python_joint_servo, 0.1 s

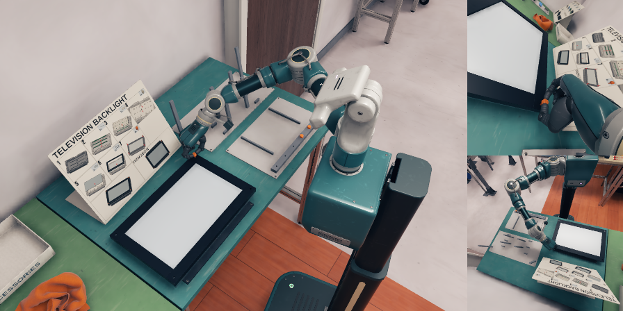R joints 91 51 -111 89 122 -35 -46, 578 -138 47, 3 8 -100, 44 89 8, 1, tips 18 35 105, 19 58 108, 7 45 63, -10 43 56, -22 41 51. Torso joints 701. Base. Camera 29 692 1205, 28 -59 -76, -91 -42 -1
arm.servo_j([1.586, 0.893, -1.941, 1.559, 2.122, -0.607, -0.798])
arm.gripper.move(0.001)
arm.move_thumb(0.018, 0.035, 0.105)
arm.move_index(0.019, 0.058, 0.108)
arm.move_middle(0.007, 0.045, 0.063)
arm.move_ring(-0.010, 0.043, 0.056)
arm.move_little(-0.022, 0.041, 0.051)
torso.move(0.701)
base.move(0.000, 0.000, 0.000)

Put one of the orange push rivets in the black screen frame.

arm.servo_j([1.571, 0.888, -1.937, 1.549, 2.122, -0.600, -0.807])
arm.move_thumb(0.018, 0.041, 0.102)
arm.move_index(0.020, 0.049, 0.103)
arm.move_ring(-0.010, 0.043, 0.057)
arm.move_little(-0.022, 0.041, 0.052)
